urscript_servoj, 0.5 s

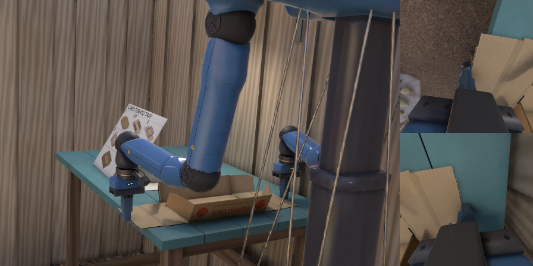R joints 14 8 90 0 -98 -16, 476 -314 12, 0 1 -100, 4 -100 -1, 0. L joints 14 4 95 1 -99 -11, 451 303 11, 0 -1 -100, 5 -100 1, 0. Torso joints 717. Base. Camera -868 796 527, 86 -48 -17, -47 -88 7
servoj([0.2455, 0.1454, 1.5655, 0.0070, -1.7127, -0.2865]) # right
rq_move(255) # right
servoj([0.2371, 0.0720, 1.6508, 0.0113, -1.7272, -0.1898]) # left
rq_move(255) # left
set_torso([0.717])
set_base([0.000, 0.000, 0.0000])

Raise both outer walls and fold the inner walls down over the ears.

servoj([0.2463, 0.1493, 1.6317, 0.0645, -1.7995, -0.2767]) # right
servoj([0.2404, 0.0786, 1.7204, 0.0676, -1.8169, -0.1818]) # left
set_base([0.000, 0.000, 0.0003])
